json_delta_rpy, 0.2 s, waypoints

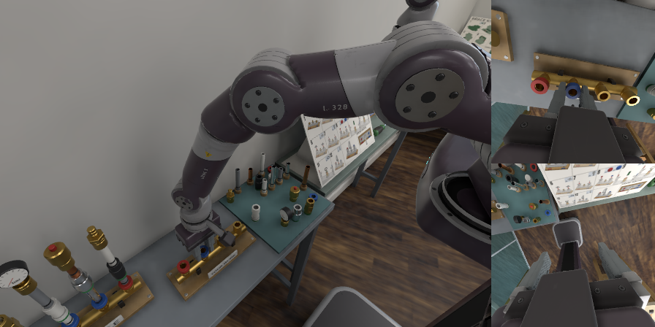R 328 -124 383, 0 0 -100, 0 -100 0, 94. L 453 414 75, 1 0 -100, 0 -100 0, 29. Base. Camera 124 585 677, 54 -53 -65, -69 -72 1

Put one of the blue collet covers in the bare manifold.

{"right": {"position": {"x": -0.3, "y": -0.1, "z": 0.0}, "rotation": {"roll": 0.1, "pitch": -0.1, "yaw": 0.0}}, "left": {"position": {"x": 1.0, "y": 0.9, "z": 2.7}, "rotation": {"roll": 0.1, "pitch": -0.1, "yaw": 0.2}, "grip": 0.00}, "base": {"forward": 0.1, "left": 0.0, "turn_left": 0.0}}
